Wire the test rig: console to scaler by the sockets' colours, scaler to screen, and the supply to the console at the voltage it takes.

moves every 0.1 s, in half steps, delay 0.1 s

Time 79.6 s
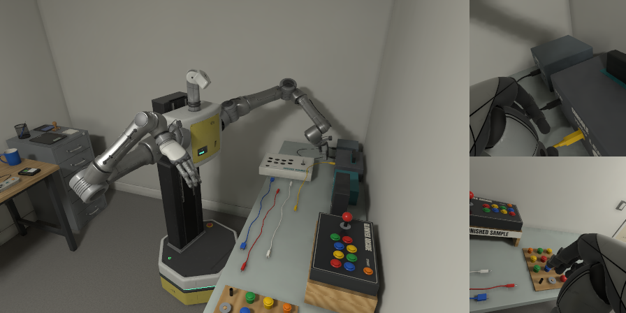C528 R452642485525597503555488418104t509490633i525612635m507613635r489613631e360647479 L631706638532593485459499409009t517467622i518431624m507453580r489457572e573615687

L454500436495534498500
L452502430495536498500
L449502429495536498500
L449500427495534498500
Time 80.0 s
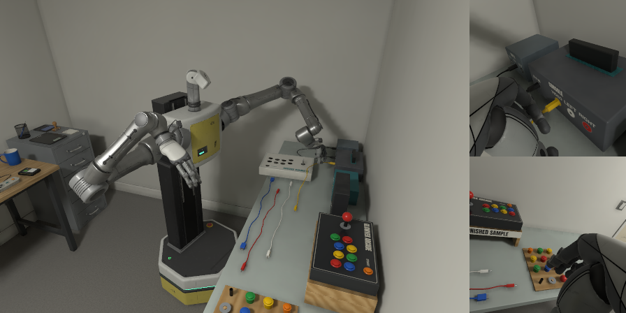C528 R452642485525597503555489418104t509490633i525612635m507613635r489613631e360646479 L621706623528592474437498422009t517467622i518431624m507453580r489457572e572613686

L448500425493534498500
L449500427493536498500e508496474
L449500427493536498500
L449498427495536498500
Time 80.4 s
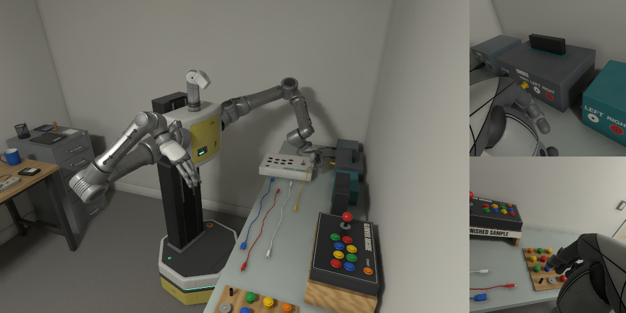C528 R452642485525597503555488418104t509490633i525612635m507613635r489613631e360647478 L609706606522591464419496442009t517467622i518431624m507453580r489457572e574613681

L451500428495536498500
L451500428493536498500
L451498428493536498500
L451498428493534498500e509500461
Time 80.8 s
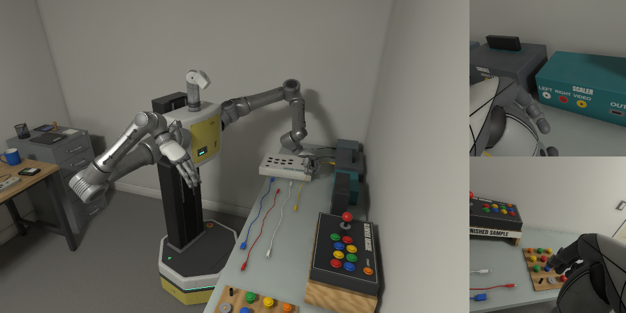C528 R452642485525597503555488418104t509490633i525612635m507613635r489613631e360646478 L598707589512589456406496466009t517467622i518431624m507453580r489457572e576613674

L451500426495534498500
L451500426495536498500
L451502428494536500500
L454504431494534500500
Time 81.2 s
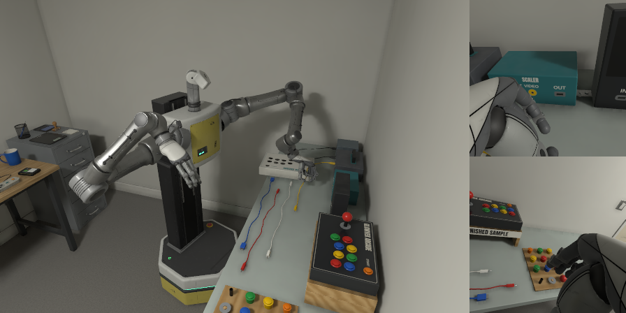C528 R452642485525597503555488417104t509490633i525612635m507613635r489613631e360646478 L587707572501587451400497492009t517467622i518431624m507453580r489457572e578614665

L458508434493532498500e507510455
L459512438495530498500
L463514443495528498500
L468516452495526498500
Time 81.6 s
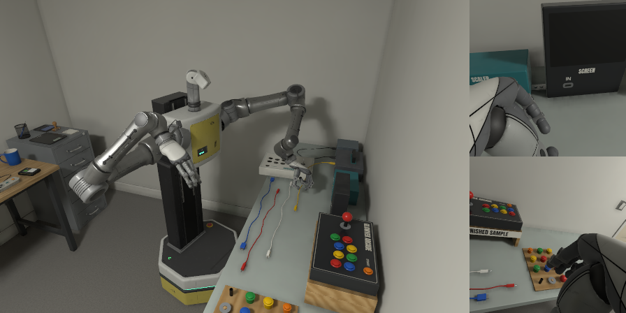C528 R452642485525597503555488417104t509490633i525612635m507613635r489613631e360646478 L577709558490585449401498516009t517467622i518431624m507453580r489457572e580616656

L473516459496524499500
L479514469496518499500
L486508479496512499500
L493504492
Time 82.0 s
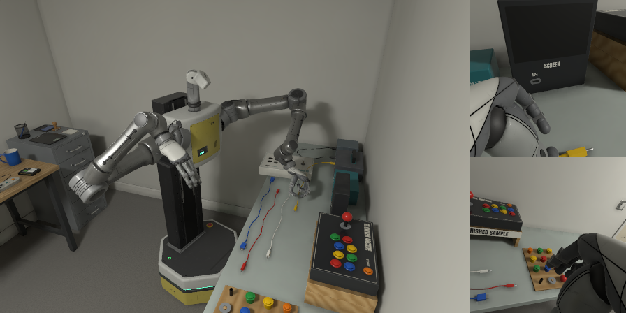C528 R452642485525597503555488417104t509490633i525612635m507613635r489613631e360647478 L572712549483584449405500530009t517467622i518431624m507453580r489457572e581620649

hold
L499498503500500500500
hold
hold
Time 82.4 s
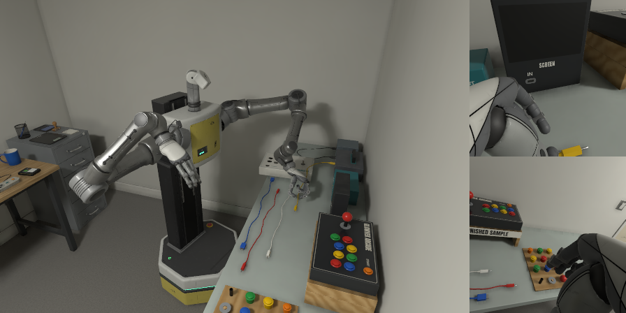C528 R452642485525597503555488418104t509490633i525612635m507613635r489613631e360647479 L571713548482584449406500533009t517467622i518431624m507453580r489457572e581621648

hold
hold
L501500504
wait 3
L497510497
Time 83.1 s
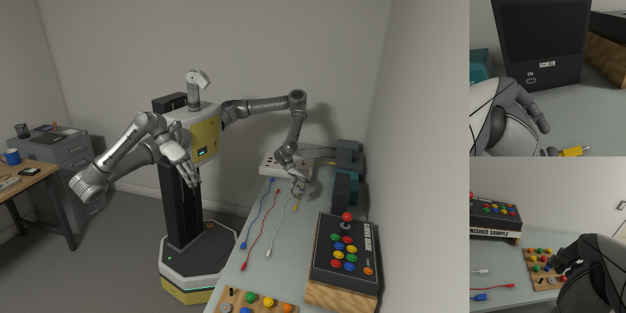C528 R452642485525597503555488417104t509490633i525612635m507613635r489613631e360647479 L571713548482584449406500533009t517467622i518431624m507453580r489457572e581621649

L495522491e502516476
L495530487500502500500
L495534487
L495532491
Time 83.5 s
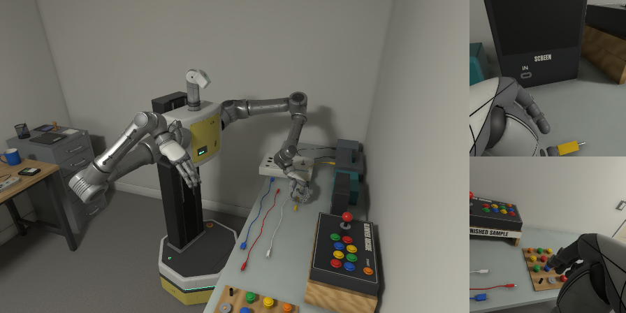C528 R452642485525597503555489418104t509490633i525612635m507613635r489613631e360646479 L570718545482584449406500534009t517467622i518431624m507453580r489457572e581624645

L496526495
L497522499
L500516500
L501508502
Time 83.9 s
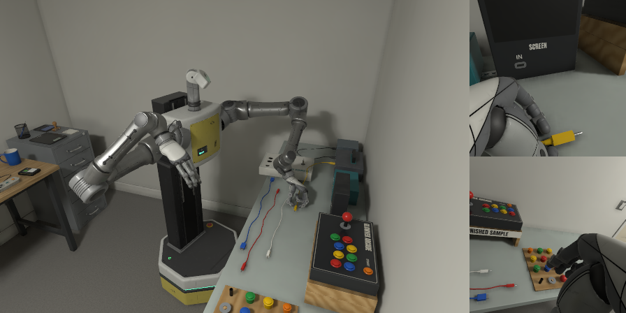C528 R452642485525597503555488418104t509490633i525612635m507613635r489613631e360647479 L570724544481584449406500534009t517467622i518432623m507453580r489457572e582630642

hold
Lt500498501i500503501
Lt500497501i500504501
hold
Lt500496501i500504501
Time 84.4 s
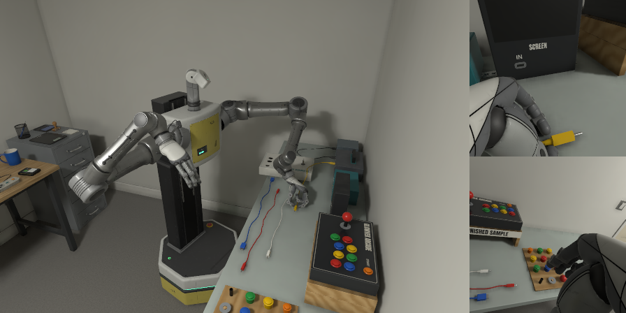C528 R452642485525597503555488418104t509490633i525612635m507613635r489613631e360646479 L570724544482584449406500534006t517466622i519434623m507453580r489457572e582630642

Li500504501
Lt500496500i500504500
Lt500496500i500505500
Lt500499500i500505500
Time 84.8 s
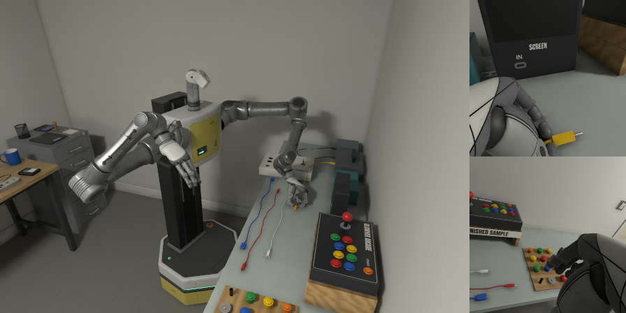C528 R452642485525597503555488418104t509490633i525612635m507613635r489613631e360646479 L570724544482584449406500534000t518462622i519439624m507453580r489457572e582630642

Lt500499500i500501500
Lt500495499i501503498m500500498r500500498
Lt500494498i501504497m500500496r500500497
Lt500493498i501506497r500500497
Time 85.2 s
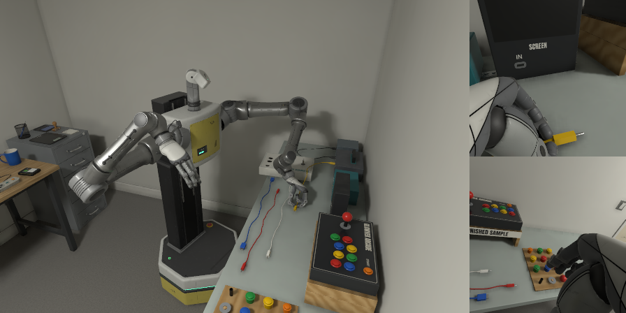C528 R452642485525597503555488418104t509490633i525612635m507613635r489613631e360646479 L570724544482584449406500534000t518461622i519441623m507453580r489457571e582630642

Lt500493498m500500497r500500497
Lt500492498i501507497m500500497r500500497
Lt500492498m500500497r500500497
L501500504t500492498m500500497r500500497
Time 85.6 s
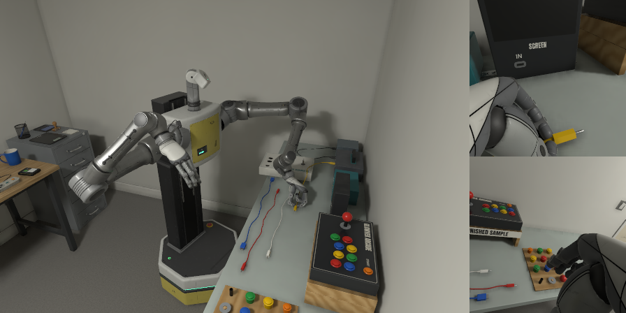C528 R452642485525597503555488418104t509490633i525612635m507613635r489613631e360646479 L570724544481584449406500534000t518461621i519441623m507453575r489456567e582630642

L503490508t500492497i501508496m500500497r500499497
L505478513t501491497m500500497r500499497
L507462521499496498500t500493498i501507497m500500497r500499497
L512458528500486500500t500496499i501504499m500499497e497468522
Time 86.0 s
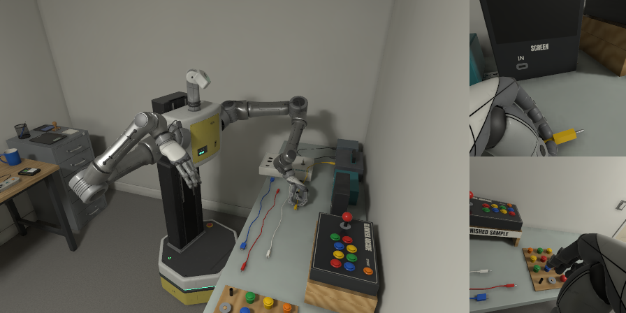C528 R452642484525597503555489417104t509490633i525612635m507613635r489613631e360646479 L571722545482584449406500533000t518460622i519442623m507453571r489456563e582629644

L521464535500476500500i500503499r500499499e498474518
L526474537500470500500t501495498i501504498m500499500
L529480541500466500500t501494498i501506498m500499500r499499499
L525488540501462502500t500493498i501507497
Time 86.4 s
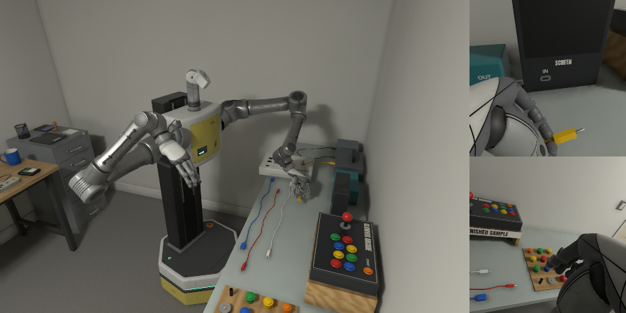C528 R452641485525597503555488417104t509490633i525612635m507613635r489613631e360646479 L575714552490584447402500518000t518461622i519442623m507452568r489455561e581623649

L523492536503462501500t500492497r500499499
L522496532502462499500t501490497i502509496m500500499
L521498531502462499500t501489496i502509495
L520498531502462499500t501489496e500504481
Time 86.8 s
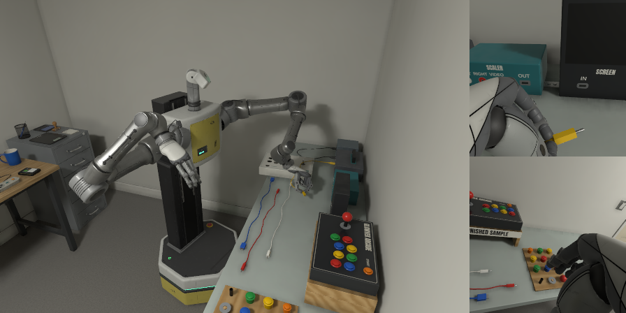C528 R452642485525597503555489418104t509490633i525612635m507613635r489613631e360647479 L581713559505584447401499490000t518460622i519442623m507451568r489454560e581624650

L520500531502462499500t501489496i501510495
L521500529503462501500t501489496
L521498529501462502500
L521498529500462500500
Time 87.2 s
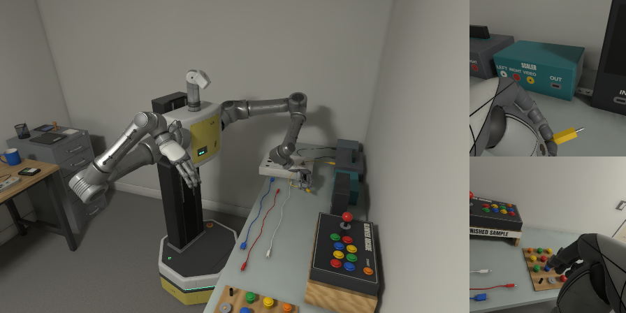C528 R452642485525597503555488417104t509490633i525612635m507613635r489613631e360647479 L586713566519585451407499462000t518460623i519442624m507451568r489453560e581625647

L521500531502462499500t501490496i502509495
L521500529502462499500t501489496i502510495
L521498529502462499500t501489496
L521498531503462501500t501490497i502509496
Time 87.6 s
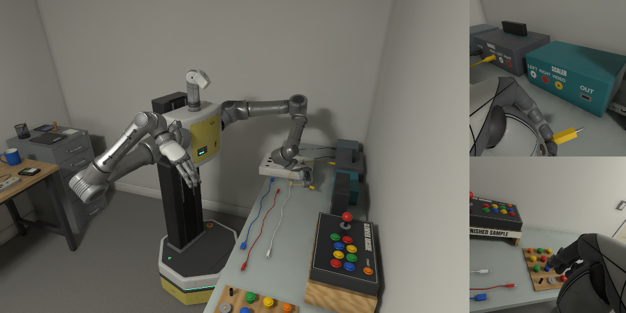C528 R452642485525597503555488418104t509490633i525612635m507613635r489613631e360647479 L592713572532585459422499438000t518460623i519442624m507451568r489453560e582628645

L521500531501464502500t501493497i501506497
L523500530500466500500t501494497m500500501r500500501
L524500532502468499500m500500502
L525500529502470499500t501494498i501505498r500501502
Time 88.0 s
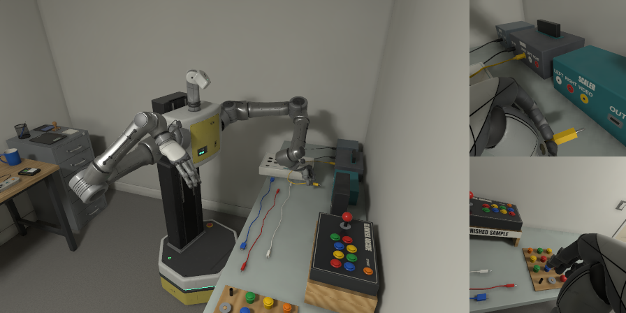C528 R452642485525597503555488417104t509490633i525612635m507613635r489613631e360647479 L597713579541586470442499419000t518460623i520443624m507451568r489453560e582630644

L528502526500472500500
L534506518500474500500m500500501
L541514507502480499500
L537516497502486499500t501493497i501506497
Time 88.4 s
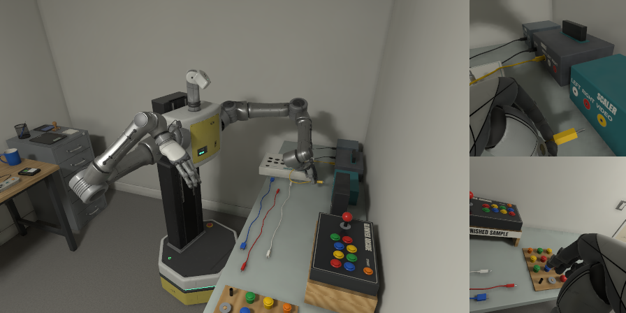C528 R452642485525597503555488418104t509490633i525612635m507613635r489613631e360647479 L604714584546586480461499408000t518460623i520442624m507452569r489454562e582632644

L530512494500490500500t501492497i501507497r500500499
L520506495t501493497i501506497m500500499
L508502499
hold
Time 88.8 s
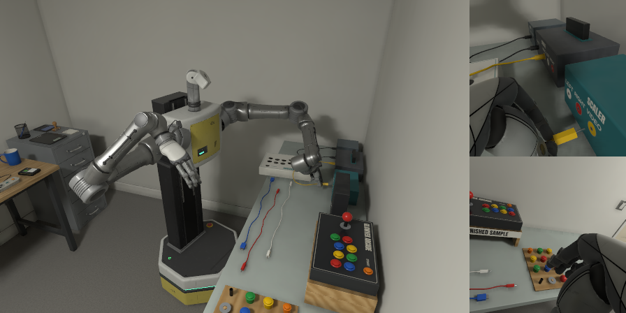C528 R452642484525597503555489417104t509490633i525612635m507613635r489613631e360647479 L610717583548587484468500405000t518460623i520443624m507452570r489454562e582635641

Lm500500501r500500501
hold
hold
L501498502501500502500
L501498502501500504500
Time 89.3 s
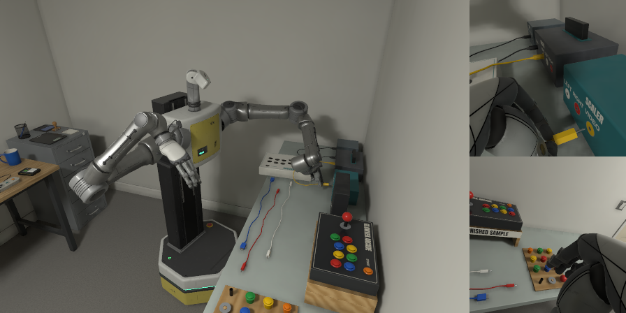C528 R452642485525597503555489418104t509490633i525612635m507613635r489613631e360647479 L611717583548586484468500405000t518460623i520443624m507452570r489454562e582635640

L501498502502500506500
L501498502502500506500
L503496501499500504500
L503496501499500504500
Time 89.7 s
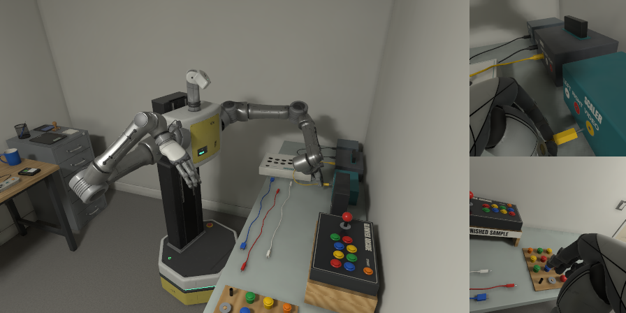C528 R452642485525597503555488417104t509490633i525612635m507613635r489613631e360647479 L611717583545588485468500405000t518460623i520443624m507452570r489454562e582635640

L501498504502500506500
L501498502
L501498502501500504500
L501498502502500506500
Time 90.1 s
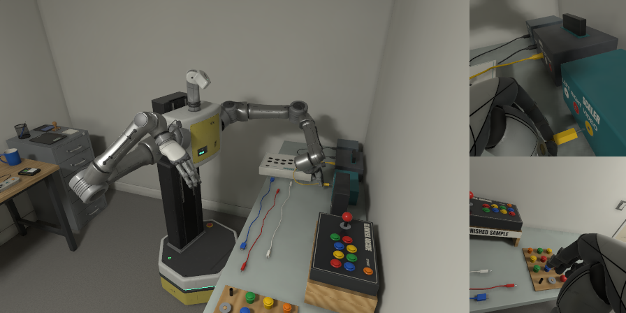C528 R452642485525597503555488418104t509490633i525612635m507613635r489613631e360647479 L611717583542590486468500405000t518460623i520443624m507452570r489454562e582635641

L503498503502500506500
L503498501501500504500
L503498501
L504498501501500502500
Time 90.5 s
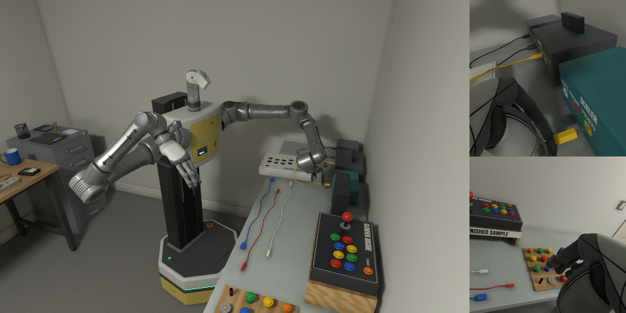C528 R452642485525597503555488418104t509490633i525612635m507613635r489613631e360647479 L612717583538592487468500405000t518460623i520443624m507452570r489454562e582635640

L506498500
L506498500
L506498500
L504498501
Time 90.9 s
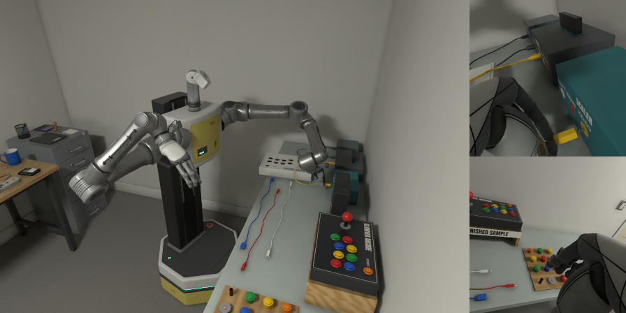C528 R452642485525597503555488417104t509490633i525612635m507613635r489613631e360647479 L613717582537592488468500405000t518460623i520443624m507452570r489454562e582635640

hold
hold
L506500500t501491497i501507496m500500499r500500499
L510500499t501490497i501508496r500499499
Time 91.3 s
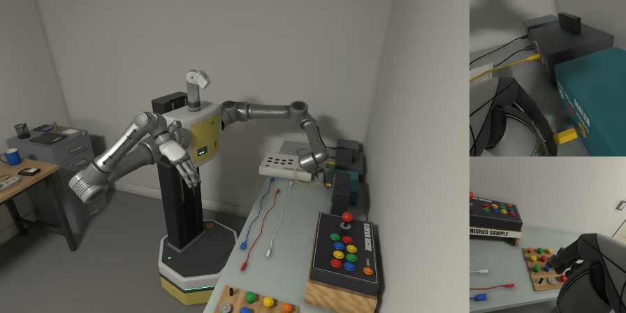C528 R452642485525597503555488418104t509490633i525612635m507613635r489613631e360647479 L613716582537592488468500405000t518460623i520443624m507452570r489454562e582635640

L512498498t501489496i501509495m500500498
L512498498t501488496i502510495r500499499
L514498497t501488495
L516500497t501488495
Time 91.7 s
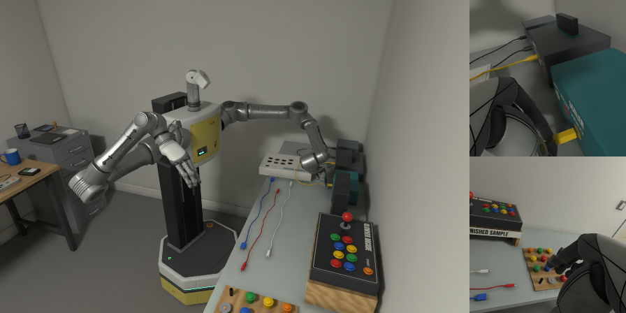C528 R452642485525597503555488418104t509490633i525612635m507613635r489613631e360647479 L615716582537592488468501405000t518460623i519443624m507452568r489453561e582635639

Lt501488495
Lt501488495
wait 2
L506500500
L504498501t501488496
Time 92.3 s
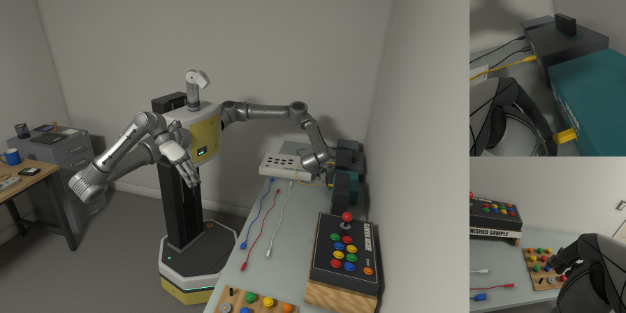C528 R452642485525597503555488418104t509490633i525612635m507613635r489613631e360646479 L616716581537592488468501405000t518460623i519443624m507452568r489453561e581635639

L503498501t501493497i501505497m499500502r500501502
L501498502t500501499i500496499m499500505r500501506
L499500503t499507499i499490500m500503509r500504508
L497498503t499508499i499489500m500501509r500503508
